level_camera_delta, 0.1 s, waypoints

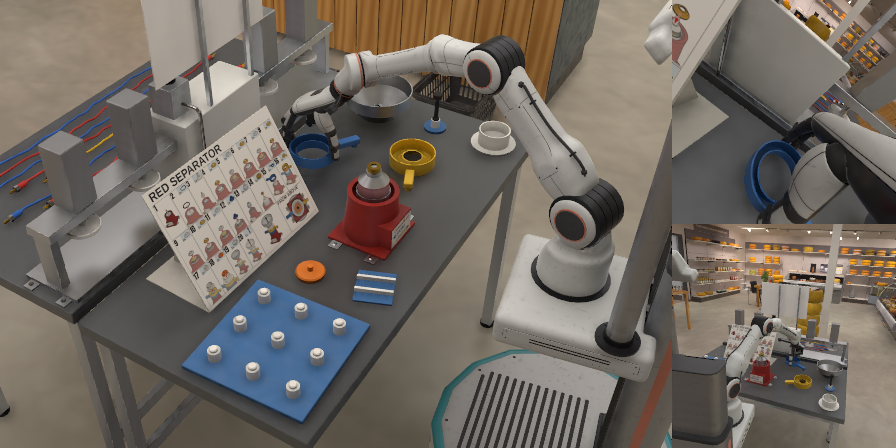R -65 1268 1806, 1 100 -1, -86 1 50, 118, tips 21 -5 177, 34 134 178, 9 134 178, -14 58 83, -30 58 75. Base. Camera 2086, 0 65 76, 100 0 0

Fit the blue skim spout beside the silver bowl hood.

R506469487500513500486t500516502i499491501m500492500r500501498l500501499 B500499500
